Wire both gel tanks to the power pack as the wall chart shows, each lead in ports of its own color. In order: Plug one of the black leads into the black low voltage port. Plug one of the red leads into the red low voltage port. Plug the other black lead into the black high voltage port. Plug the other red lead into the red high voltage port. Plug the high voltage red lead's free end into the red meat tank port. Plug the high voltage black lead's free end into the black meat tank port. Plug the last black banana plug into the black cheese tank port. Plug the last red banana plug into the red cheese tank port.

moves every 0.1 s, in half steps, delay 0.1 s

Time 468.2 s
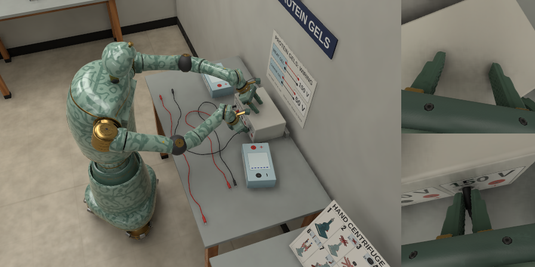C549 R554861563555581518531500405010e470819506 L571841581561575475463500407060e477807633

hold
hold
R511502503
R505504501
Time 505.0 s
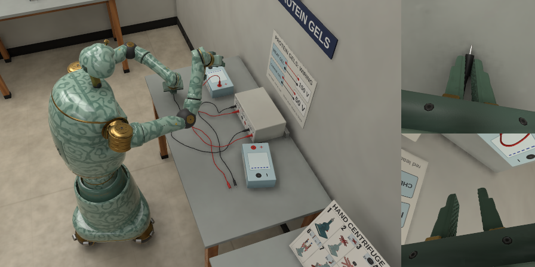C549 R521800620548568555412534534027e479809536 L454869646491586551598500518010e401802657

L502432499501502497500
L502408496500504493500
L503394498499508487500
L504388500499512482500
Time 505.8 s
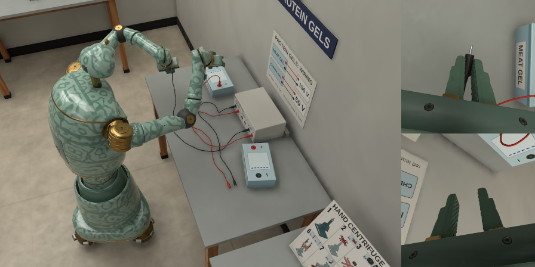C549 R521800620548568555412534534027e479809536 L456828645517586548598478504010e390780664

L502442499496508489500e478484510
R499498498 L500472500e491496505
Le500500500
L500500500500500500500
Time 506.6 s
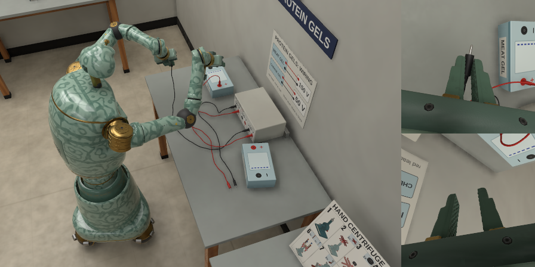C549 R522800620548568555412534534027e479809536 L457820645523586546596473501010e387778665

hold
hold
L517504513497488486500
L538508529495476471500
L552510542492470461500
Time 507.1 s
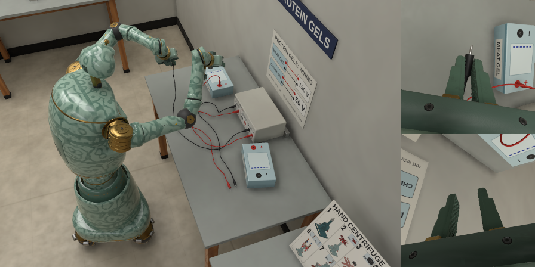C549 R521800620548568555412534534027e479809536 L461821648528584546593464510010e387781666

L558512545488468454500
L559512547481466451500
L559512547478468450500
L561512546474470450500
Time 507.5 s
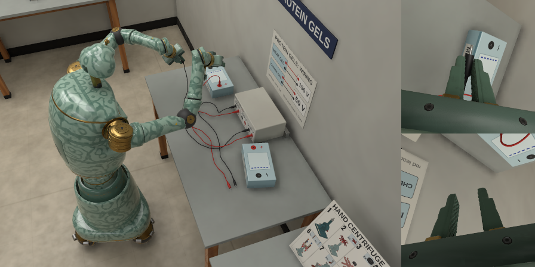C549 R522800620548568555412534534027e479809536 L474824658544578544569439538010e386791668

L560512544469472451500
L557510543466472453500
L556510542462474455500
L558512541459478457500
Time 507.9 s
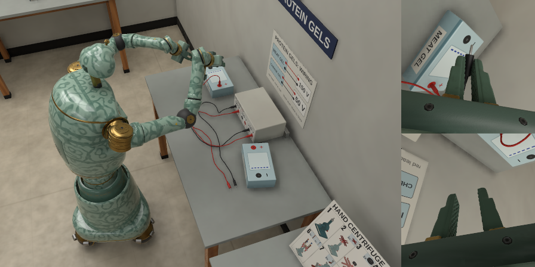C549 R521800620548568555412534534027e479809536 L489827669563569535532436569010e385800668

L557512539456480459500
L553512536451480463500
L549516534450482464500
L542522529450484469500
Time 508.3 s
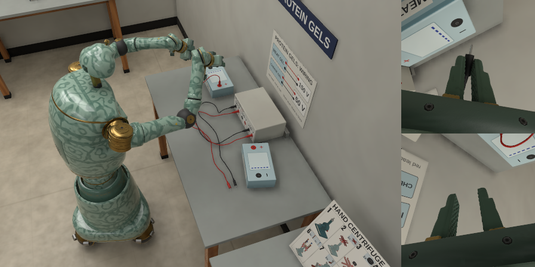C549 R522800620548568555412534534027e479809536 L499830676575562523509456590010e386808667

L534526522453486474500
L527526515458490478500
L521528509462492482500
L514526508467494487500
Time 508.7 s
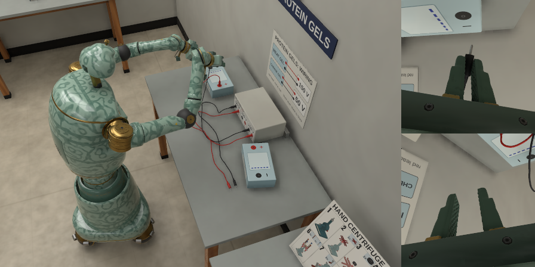C549 R522800620548568555412534534027e479809536 L506836680583555510496487599010e389814664

L509522504473496490500
L504510502485498495500
hold
hold
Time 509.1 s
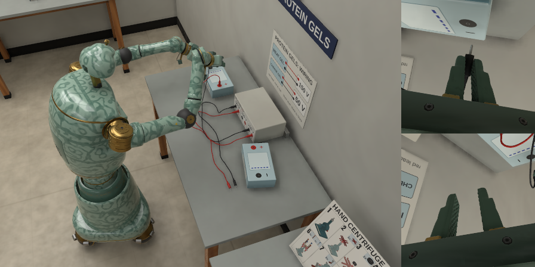C549 R522800620548568555412534534027e479809536 L507839681585552505494500600010e389816662

hold
hold
L511514491
L522528485
L519532489
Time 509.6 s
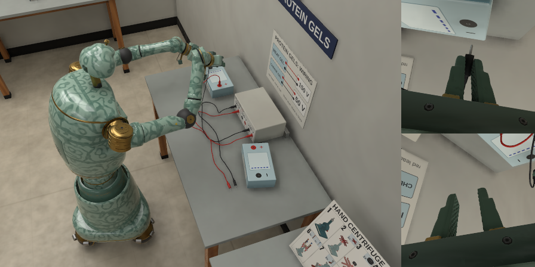C549 R521800620548568555412534534027e479809536 L509841679585552505494500600010e392817660

L510526494
L501514497
hold
hold
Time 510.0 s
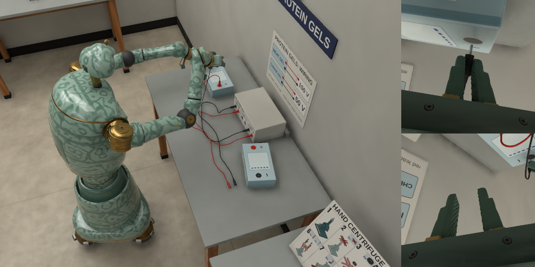C549 R522800620548568555412534534027e479809536 L511846678585552505494500600010e393819658

hold
L500500500
L500502500
L500506500498500501500
L498510501
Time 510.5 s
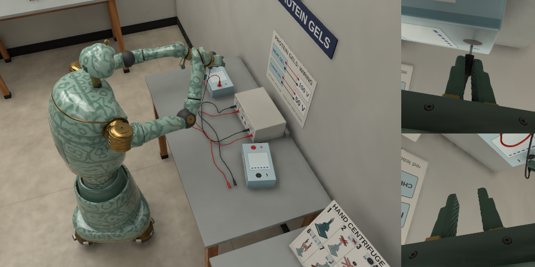C549 R522800620548568555412534534027e479809536 L511847678585552505494500600010e394819658

L499510498
L497512499
L499518498
L499522498501500502500
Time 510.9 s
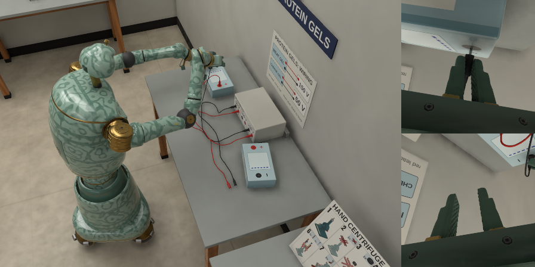C549 R521800620548568555412534534027e479809536 L511849678586551505494501600010e394820657

L497524499
L497530499
L498528501
hold
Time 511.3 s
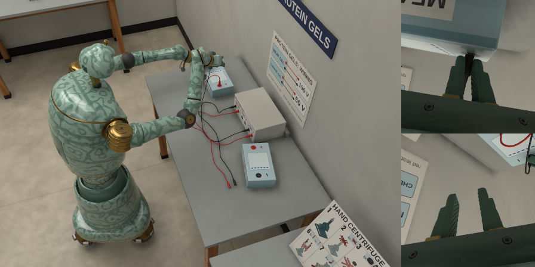C549 R521800620548568555412534534027e479809536 L511850678586550505494500600010e394821657

hold
hold
L500514500
L500506500
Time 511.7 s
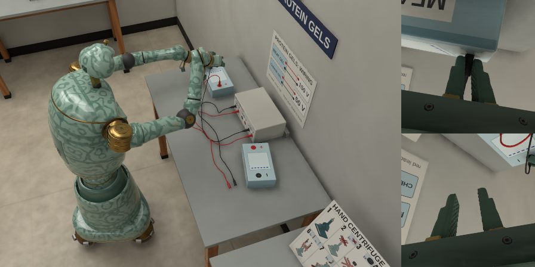C549 R521800620548568555412534534027e479809536 L511850678586550505494500600010e394821657

L500500500
L500496500
hold
hold
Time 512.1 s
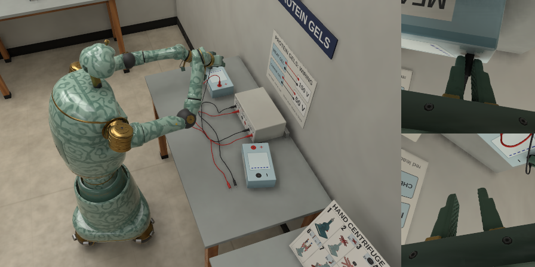C549 R522800620548568555412534534027e479809536 L511850678585552505494501600010e394821657

L500496500500500500517
hold
L499498498
hold
L487488498502500499500e484494516
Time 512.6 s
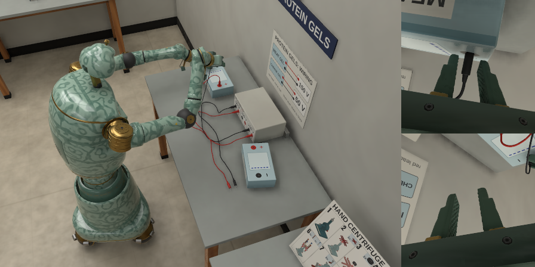C549 R522800620548568555412534534027e479809536 L511850678585553505494501600027e394820657

L468468497e458490536
L455442498510506501500
L457420497524516505500
L467406498533522506500
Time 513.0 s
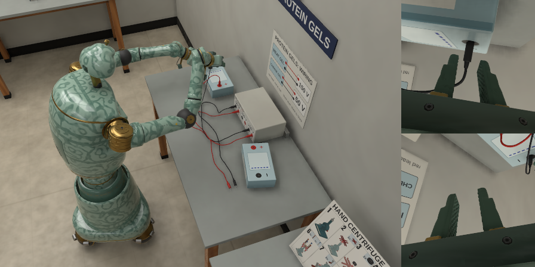C549 R521800620548568555412534534027e479809536 L504842678585553505497495600027e385816665

L476402498539526508500
L482410497539526508500
L485420497533524506500
L489444497523518503500
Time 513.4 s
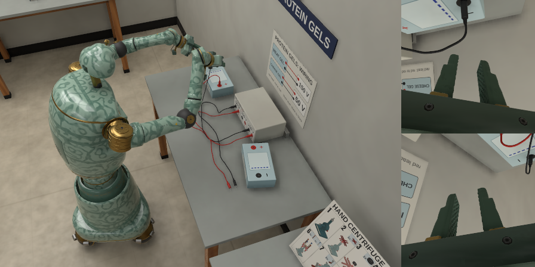C549 R522800620548568555412534534027e479809536 L499822678583556505516467593027e383806669

L495474499510508501500
L498494501
hold
L499498498500500500500
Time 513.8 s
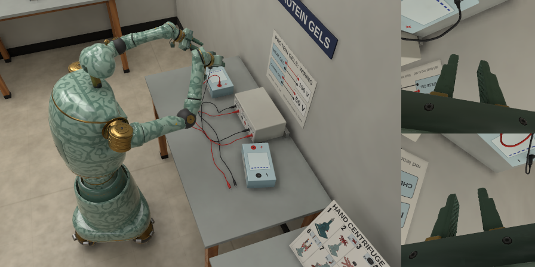C549 R522800620548568555412534534027e479809536 L498817678582556505522461589027e383805669

Re509486488
Re519470473
R499498498e522460466
Re521456465
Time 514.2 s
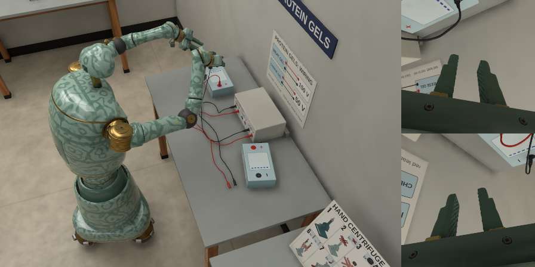C549 R521800620548568555412534534027e482803531 L498817678582556505522461589027e383804669

R499500498498498501500e518454467
Re514452469
Re511450471
Re507454475
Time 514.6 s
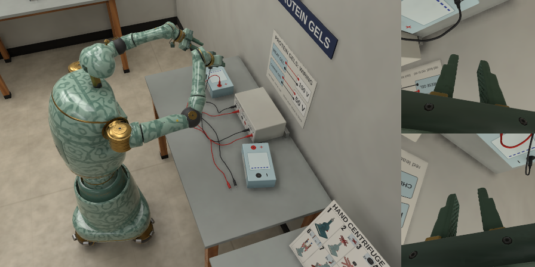C549 R522800620548569555412534534027e485793525 L498817678582556505522461589027e383805669

hold
hold
hold
R497500499
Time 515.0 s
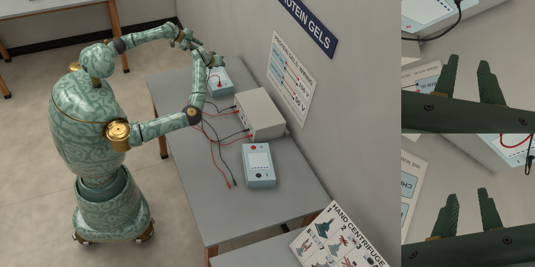C549 R522800620548569555412534533027e486790523 L498817678582556505522461589027e383804669

hold
R501504486496500498535
R505516456487500489500
R510528425477500481500
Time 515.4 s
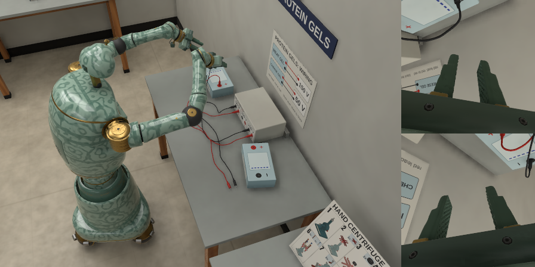C549 R522802616550569552414539532062e487791520 L498817678582556505522461589027e383804669

R512536403468500477500
R513542391463500475500
R513544386458498478500e509498428
R513544386455498482500
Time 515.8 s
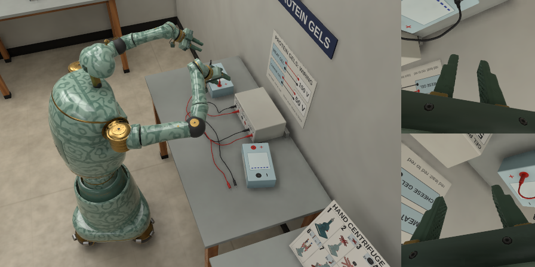C549 R526812591564570531423562515062e490792505 L498817678582556504522461589027e383804669

R513544382454498485500
R511544383455498489500
R509544384453500495500
R509544384452500497500
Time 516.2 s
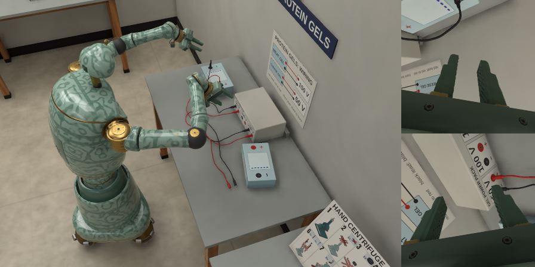C549 R528821569569572511428570494062e490793490 L498817677582556504522461589027e383804669

R509544384453498502500
R509544384455498505500
R509544384455498510500
R507546383454496512500
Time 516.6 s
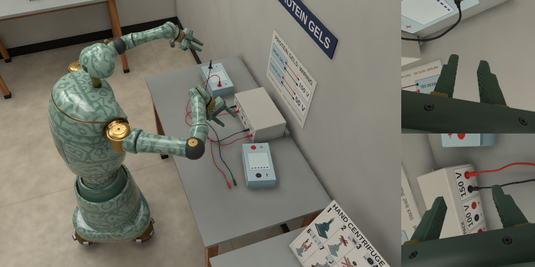C549 R531832540566574485426559467062e488794478 L498817678582556505522461589027e383804669

R505544384456496516500
R505544384461498520500
R506544386463498524500
R505542389466496524500
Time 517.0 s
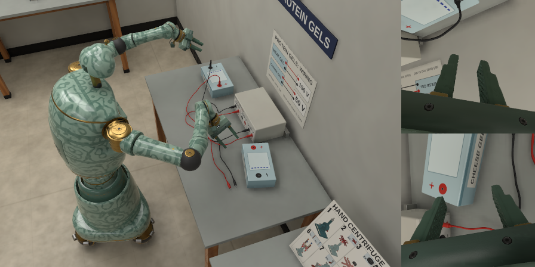C549 R533841519557575467421539452062e484797466 L498817677582556505522461589027e383804669

R505540396468496525500
R503540408473496525500
R500542424479496524500
R500542440482496522500 L498500501
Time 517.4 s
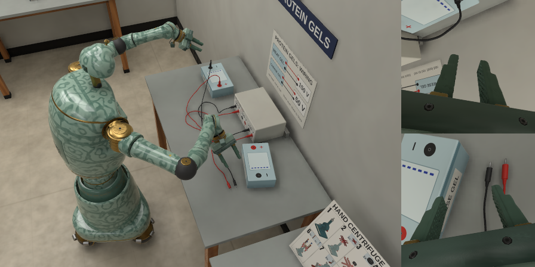C549 R534850498544576453418512444062e479799458 L498817678582556505522461589027e383804669

R500538456487498517500
R500532472491498512500
R499516487
hold
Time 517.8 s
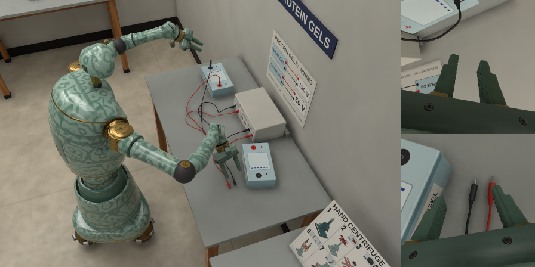C549 R534857491537577448419500442062e479801457 L498817678582556505522461589027e383805669

hold
hold
hold
R506518490500502500472
R511538480
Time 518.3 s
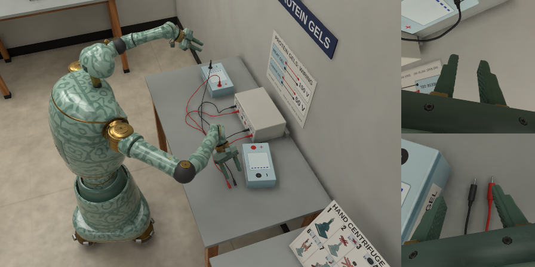C549 R534859491537577448418500442051e479802457 L498817678582556505522461589027e383805669

R510544481500502500500
R507538484500502500500
R504532491
R501526495
